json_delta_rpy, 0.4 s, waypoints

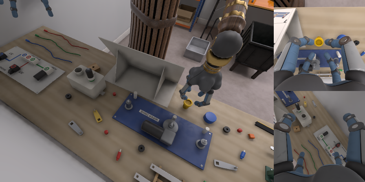R 566 9 337, 12 66 -74, 75 -55 -37, 195, tips 0 -110 179, 109 0 179, 0 109 179, -109 0 179. L 7 641 112, 0 0 -100, -98 20 1, 58, tips 0 39 179, 38 0 178, 0 -38 178, -38 0 179. Base. Camera 429 845 644, -29 -51 -81, -90 44 4

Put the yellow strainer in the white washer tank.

{"right": {"position": {"x": 0.4, "y": 0.3, "z": -0.2}, "middle": {"middle_x": 0.0, "middle_y": -0.1, "middle_z": 0.0}}, "left": {"position": {"x": 2.5, "y": 0.3, "z": -60.9}, "rotation": {"roll": -0.1, "pitch": -0.2, "yaw": 0.4}, "thumb": {"thumb_x": 0.0, "thumb_y": 0.4, "thumb_z": 0.1}, "index": {"index_x": 0.2, "index_y": 0.1, "index_z": 0.0}, "middle": {"middle_x": 0.0, "middle_y": 0.3, "middle_z": 0.2}, "ring": {"ring_x": 0.0, "ring_y": 0.0, "ring_z": -0.1}}}
